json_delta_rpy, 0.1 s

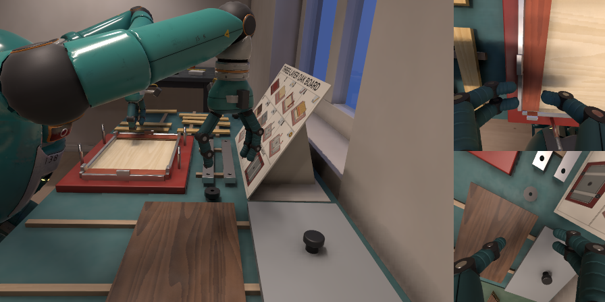R 570 -279 952, 1 -2 -100, 90 43 0, 71, tips 0 -45 145, 12 44 146, -12 44 147. L 328 143 878, -1 3 -100, -7 -100 -3, 31, tips 0 25 129, 12 -25 131, -12 -21 129. Base. Camera 492 -827 1178, 12 92 -36, 99 -12 4

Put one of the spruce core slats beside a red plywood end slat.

{"left": {"position": {"x": 5.5, "y": 23.1, "z": -2.4}, "rotation": {"roll": -0.2, "pitch": -0.6, "yaw": 0.0}, "grip": 0.26, "thumb": {"thumb_x": 0.0, "thumb_y": 1.0, "thumb_z": -0.2}, "middle": {"middle_x": 0.0, "middle_y": -1.2, "middle_z": 0.2}}}
